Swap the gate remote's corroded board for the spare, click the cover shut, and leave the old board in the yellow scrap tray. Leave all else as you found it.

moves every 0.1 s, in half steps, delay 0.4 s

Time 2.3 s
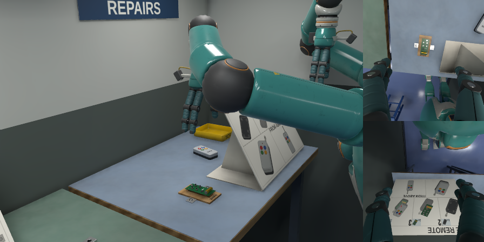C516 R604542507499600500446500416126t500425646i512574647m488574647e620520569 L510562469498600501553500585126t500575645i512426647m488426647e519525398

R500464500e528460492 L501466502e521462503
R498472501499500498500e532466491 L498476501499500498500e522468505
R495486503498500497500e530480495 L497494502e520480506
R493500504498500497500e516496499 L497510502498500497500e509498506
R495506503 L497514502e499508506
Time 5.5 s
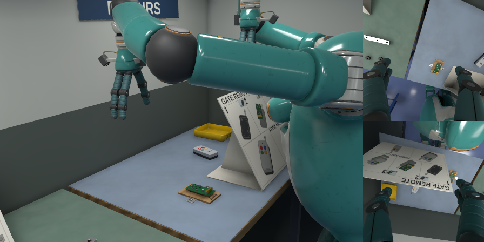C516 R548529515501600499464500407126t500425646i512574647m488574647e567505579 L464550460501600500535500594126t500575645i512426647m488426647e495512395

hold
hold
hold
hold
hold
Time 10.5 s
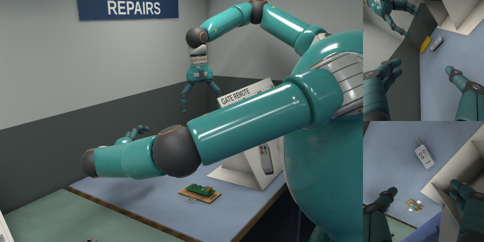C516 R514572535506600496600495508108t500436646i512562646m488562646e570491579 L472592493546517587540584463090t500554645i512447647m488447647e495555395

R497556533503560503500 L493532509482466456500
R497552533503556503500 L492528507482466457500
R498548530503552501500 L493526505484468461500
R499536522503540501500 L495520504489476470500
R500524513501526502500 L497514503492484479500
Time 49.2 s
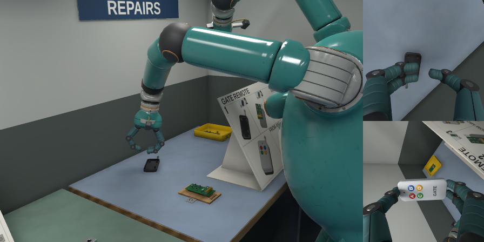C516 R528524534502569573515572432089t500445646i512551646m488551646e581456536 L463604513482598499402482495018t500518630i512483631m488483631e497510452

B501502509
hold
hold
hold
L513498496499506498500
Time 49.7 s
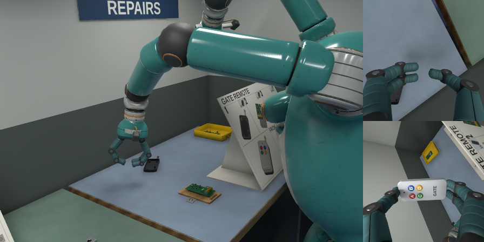C516 R516524520491569572525572435089t500445646i512551646m488551646e569456529 L455604489482598496404482481018t500518630i512483631m488483631e497510435

L530498488499512498500
L548496480499520496500
L567496474498528494500
L579494470499532492500
L584494468497534491500
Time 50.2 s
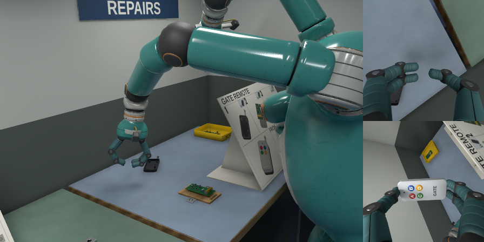C516 R516524520491569572525571435089t500445646i512551646m488551646e569456529 L456604489483598496403482482018t500518630i512483631m488483631e497510434

L586494467497536491500
L588494467497536491500
L586494467499536490500
L586494467497536491500e507474477
L587494469497536492500e509474482
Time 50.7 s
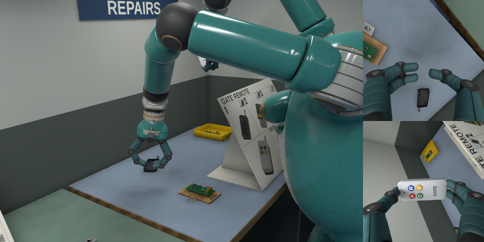C516 R516524520491569572525571435089t500445646i512551646m488551646e569456529 L474602482487599499401487508018t500518630i512483631m488483631e497500424

L582496469497536492500e508482485
L575504471497532491500e503490491
L562514477497524492500
L539530485498516494500
L519536494499508498500
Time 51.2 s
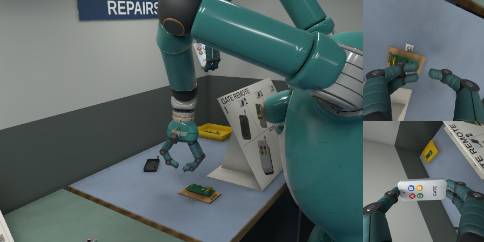C516 R516524520491569572525571435089t500445646i512551646m488551646e569456529 L498601473494600500409495541018t500518630i512483631m488483631e499493417

L508534497
L502524499
L500514500
hold
hold
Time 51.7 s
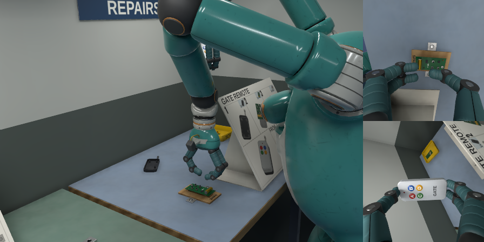C516 R516524520491569572525572435089t500445646i512551646m488551646e569456529 L513606468500600500419500559018t500518630i512483631m488483631e499494418

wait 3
L500502500500502500500
L503504501
L506508500
L506508500
L506508500
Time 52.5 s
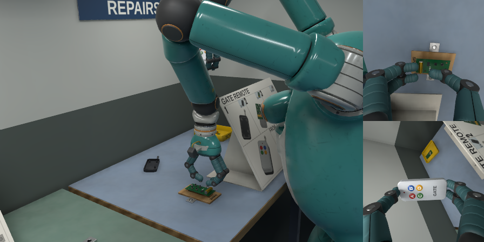C516 R516524520491569572525572435089t500445646i512551646m488551646e569456529 L513609468500600500419500559018t500518630i512483631m488483631e498496419

L507508502501500497500
L507510502
L504510501500502500500
L504510499
L502510499
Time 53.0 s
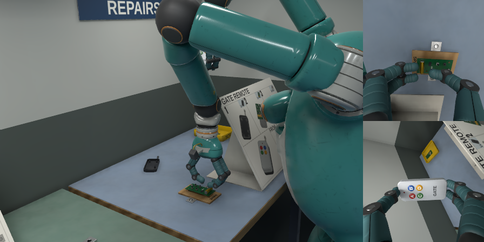C516 R516524520491569572525572435089t500445646i512551646m488551646e569456529 L514611468500600500420500560018t500518630i512483631m488483631e498497420

L500510500
L500510500
L500510500
L501510502
L501510502
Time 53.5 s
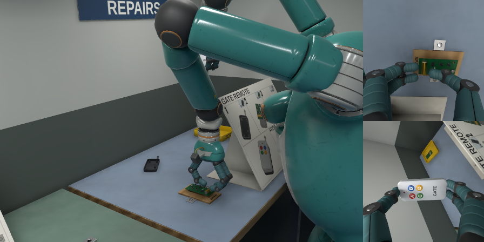C516 R516524520491569572525572435089t500445646i512551646m488551646e569456529 L516614468500600500420500560018t500518630i512483631m488483631e497499421

L500512500
L500512500
L500498500
hold
hold
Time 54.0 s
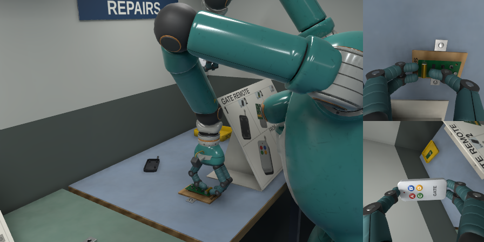C516 R516524520491569572525572435089t500445646i512551646m488551646e569456529 L516616468500600500420500560018t500518630i512483631m488483631e497502423

hold
hold
hold
Lt500495500i500505500m500505500
L499500498
Lt500495500m500505500
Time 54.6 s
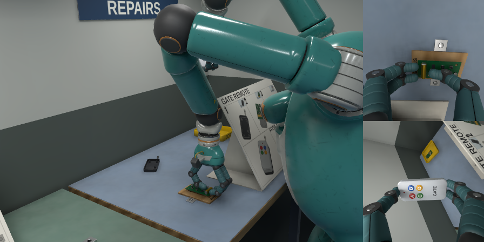C516 R516524519491569572525572435089t500445646i512551646m488551646e569456529 L516617469500600500420500560018t500518629i512483630m488483630e496502423

Lt500496500i500505500m500505500
Li500505500m500505500
Lt500502500i500505500m500505500
Lt500498498i500502499m500502499
Lt500493495i500504497m500505497
Lt500487492i500507495m500507495
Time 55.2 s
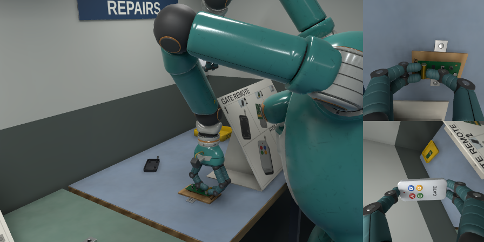C516 R516524519491569572525572435089t500445646i512551646m488551646e569456529 L515617468500600500420500560006t500512630i512489631m488489631e496502422

Li500508495m500508495
Lt500488493i500509495m500509495
L500498500m500510495
L500492500
L500482500i500510495
L502470499
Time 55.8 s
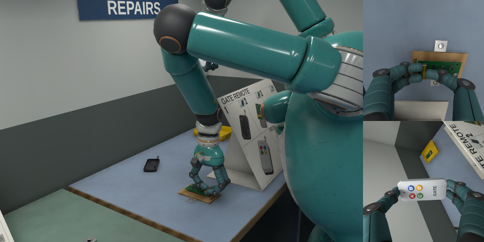C516 R516524520491569572525572435089t500445646i512551646m488551646e569456529 L515617468500600500420500560003t500511629i512491630m488491630e496502422

L502454499
L500448500
L501456502
L500470500
L500486500
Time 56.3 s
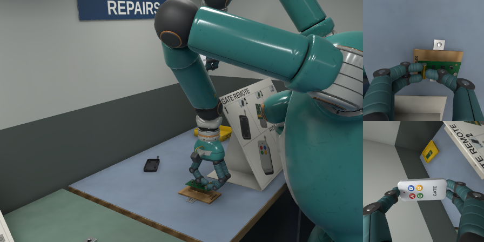C516 R516524520491569572525572435089t500445646i512551646m488551646e569456529 L516611468500600500420500560003t500511629i512491630m488491630e497499421

hold
hold
L492500509500506500500
L482498521500512500500e499502511
L468498538500520500500e497510518
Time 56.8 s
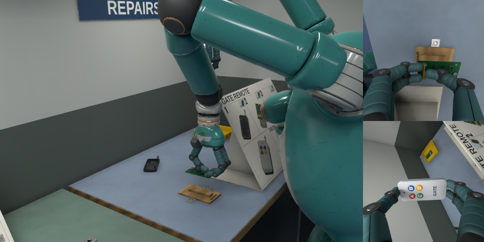C516 R516524520491569572525572435089t500445646i512551646m488551646e569456529 L515603468500600500420500560003t500511629i512491630m488491630e499493416

L457500550500528500500e494520521
L452498558502534499500e493526523
L448500559503536501500e494530527
L447498562503538501500
L447496564501538502500
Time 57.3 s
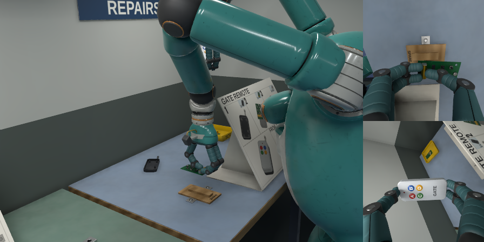C516 R516524519491569572525572435089t500445646i512551646m488551646e569456529 L510603474500600500428500569003t500511629i512491630m488491630e499494419

L447500562501536502500
L445498562503536501500
L447498562503538501500
L447500564501538502500
L445498564501538502500
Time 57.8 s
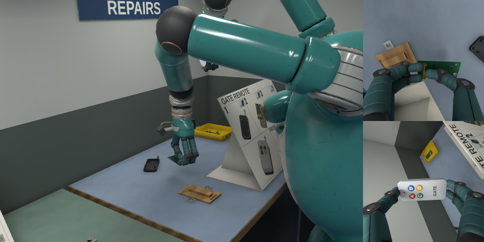C516 R516524519491569572525572435089t500445646i512551646m488551646e569455528 L496603491500600501456499590003t500511629i512491630m488491630e497503426

L447498562503536501500
L454506553503532501500
L460516545501528504500
L472528530501518504500
L485536518501508502500
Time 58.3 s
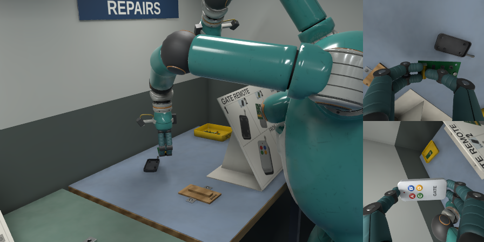C516 R516524520491569572525572435089t500445646i512551646m488551646e569455528 L481602508500600501489499599003t500511629i512491630m488491630e498515439

L494534506501504502500
L498524501
L499512498
L500504500
hold
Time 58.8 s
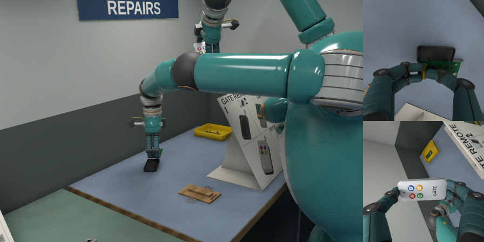C516 R516524520491569572525572435089t500445646i512551646m488551646e569455528 L473609517500600502507498600003t500511629i512491630m488491630e504527451

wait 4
L498502501
L498504501
L496506501502500499500
L494506502
L494508500
L494508500
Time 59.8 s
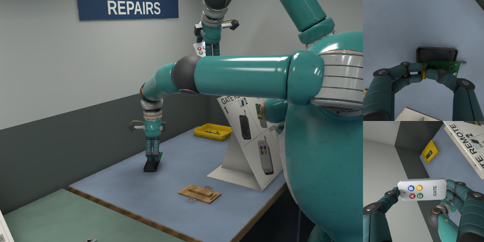C516 R516524520491569572525572435089t500445646i512551646m488551646e569455528 L473611517499600502507498600003t500511629i512491630m488491630e504529452

L494508500500498500500
L494510502
L494510502
L494508502503500501500
L494506500
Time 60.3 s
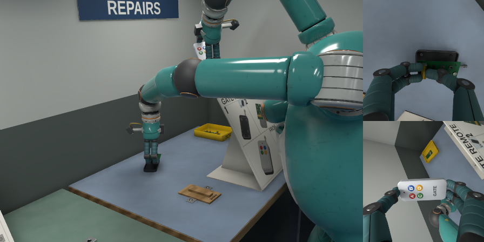C516 R516524520491569572525572435089t500445646i512551646m488551646e569455528 L471613517500600503507497600003t500511629i512491630m488491630e504531452

L494508500
L496510501
L498510501
L497508499
L500508500
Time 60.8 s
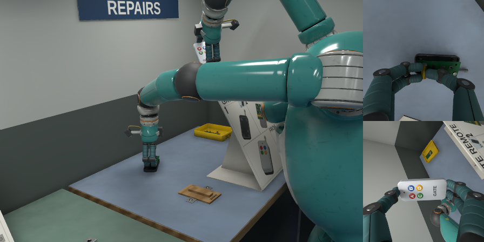C516 R516524520491569572525572435089t500445646i512551646m488551646e569455528 L470616517499600504506496600003t500511629i512491630m488491630e505534453

L500508500
L500508500
L498506501
L500506500
L502500499
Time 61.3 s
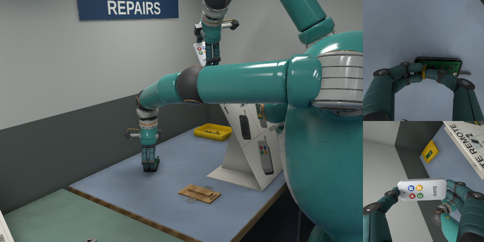C516 R516524519491569572525572435089t500445646i512551646m488551646e569455528 L469618517499600504506496600003t500511629i512491630m488491630e506536454

hold
hold
hold
hold
hold
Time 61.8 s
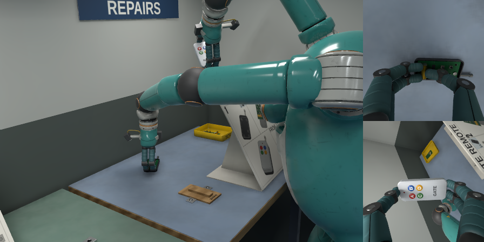C516 R516524519491569572525572435089t500445646i512551646m488551646e569455528 L469619517499600504506496600002t500511629i512491630m488491630e506537454

L498498501t500494497i500506497m500506497
Lt500499500i500501500m500501500
Rt500540495m500472496 L501498502t500501500i500499500m500499500
L500496500t500503500i500497500m500497500
L500494500t500504499i500496499m500496499
R498502501 L500490500t500506500i500493500m500493500
R492512501496502499500 L502476499t500504500m500494500
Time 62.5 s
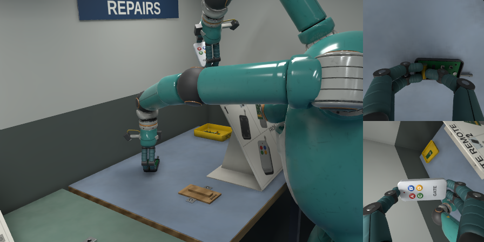C516 R516524520491569572525572435089t500445646i512551646m488551646e569455528 L469619517499600504506496600003t500512630i512491631m488491631e506537454

R482526502492504501500 L499462498i500496500
R466546505485506501500 L499450492
R454564507479508501500 L500446481501500497500
R446576507475510502500 L498452456504502494500
R442580509473510502500 L501466432506504492500
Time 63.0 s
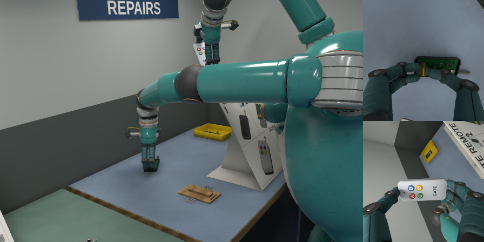C516 R515525520491570571525571434089t500445646i512551646m488552646e568456529 L469616517499600504506496600016t500517629i512485631m488485631e505534453

R441580507473510502500 L500480411507506489500
R441580507472510503500 L498490399508506487500
R442582509472510503500 L499494395508506487500
R442582509473510502500 L499496395509506489500
R442582509473510502500 L499494401507506489500
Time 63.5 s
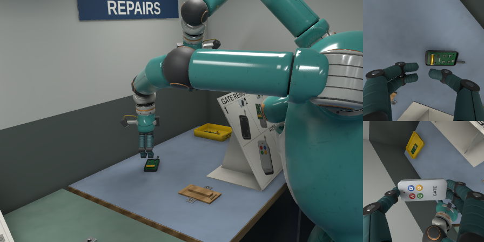C516 R503543521496582557518557420089t500445646i512551646m488552646e557466534 L469603508502600507508493599018t500518629i512483630m488483631e498523439

R442582509473510502500 L500496410507506489500e501494413
R442582509472510503500 L498496431506504492500
R441582507472510503500 L500498456502502493500
R442586509473510502500 L501502479501502496500
R442582509473510502500
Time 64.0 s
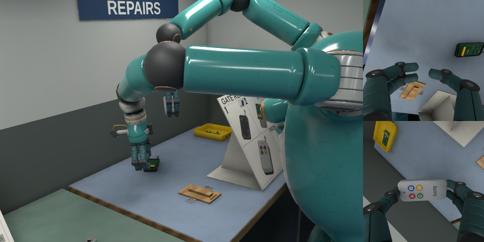C516 R487566523499594535508535407089t500445646i512551646m488552646e545483542 L469601481512598514512484598018t500518629i512483630m488483631e492519408

R450580508475510502500
R462574506482508502500
R475566502488504502500
R485556501494502502500
R494540500
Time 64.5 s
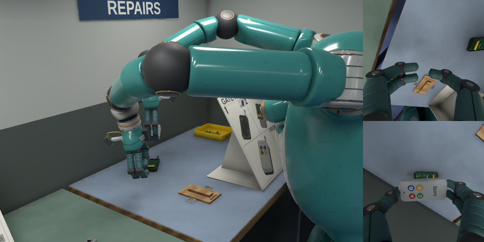C516 R471589525500600510498510400089t500445646i512551646m488552646e536505546 L470600470517597517514480597018t500518629i512483630m488483631e492518398

R498526501
R500512500
hold
L500500500
hold
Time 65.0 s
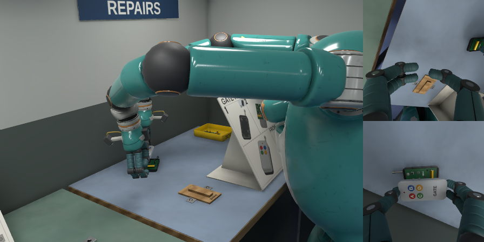C516 R465605525500600500494500400089t500445646i512551646m488552646e532521544 L470600470517597517514480597018t500518629i512483630m488483631e492518398

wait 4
R503502501
R505504503
R507506502
R509506501499500498500
R509508501
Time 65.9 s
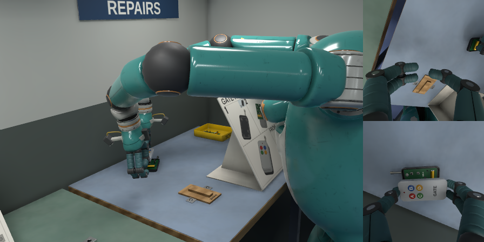C516 R465607525500600500494500400089t500445646i512551646m488552646e532521544 L470600470517597517514480597018t500518629i512483630m488483631e492518398

R509508501
R507506502
R507506502499500498500
R509506501
R509508501
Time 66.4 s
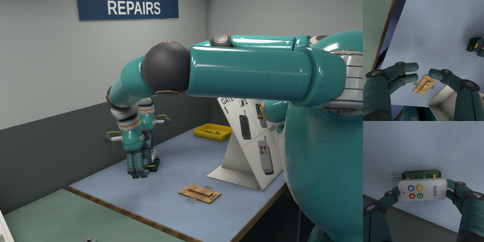C516 R467609526501600499494500400089t500445646i512551646m488552646e533521546 L470600470517597517514480597018t500518629i512483630m488483631e492518398

R505508503
R503508501501500497500
R502510499
R500512500500500500500
R501510502
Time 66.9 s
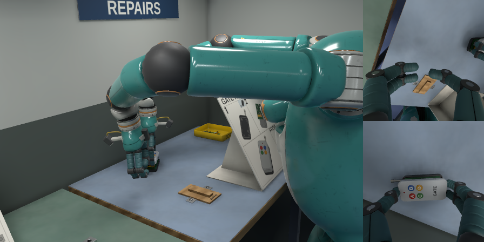C516 R469611526501600499494499400089t500445646i512551646m488552646e533521547 L470600470517597517514480597018t500518629i512483630m488483631e492518398

R500508500
R500508500
R500510500
R500510500
R499508498
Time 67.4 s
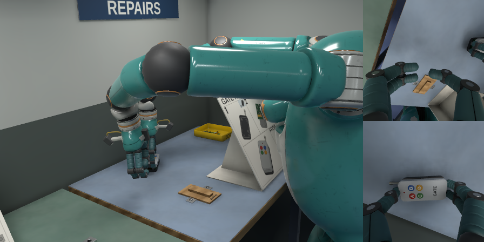C516 R470613526502600499494500400089t500445646i512551646m488552646e533523547 L470600470517597517514480597018t500518629i512483630m488483631e492518398

R500500500
hold
hold
hold
hold
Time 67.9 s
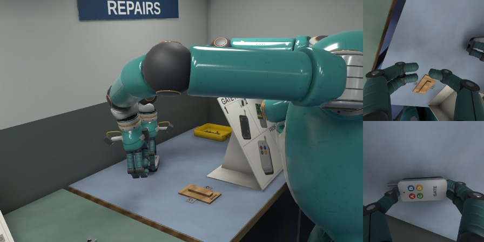C516 R470615526502600500494500400089t500445646i512551646m488552646e533524547 L470600470517597517514480597018t500518629i512483630m488483631e492518398

hold
R500502500
R500508500
R499514498
R500516500
R500518500
R502520499
R502520499t500537495i500470497m500470498
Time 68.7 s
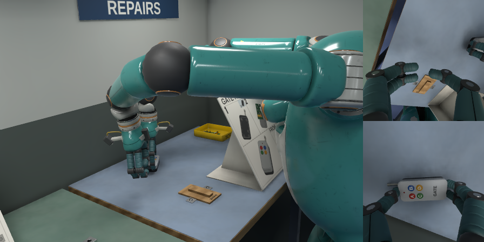C516 R470615526502600500494500400089t500445646i512551646m488552646e533524547 L470600470517597517514480597018t500518629i512483630m488483631e492518398

hold
R502520499
hold
hold
R500504500
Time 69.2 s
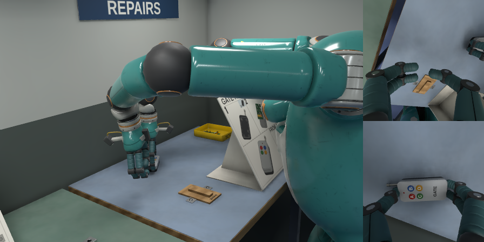C516 R469615526502600500494500400089t500445645i512551646m488551645e533525546 L470601470517597517514480597018t500518629i512483630m488483631e492518398

R501506502
R500504500
R502498499
R500494500
R500490500
R500490500
hold
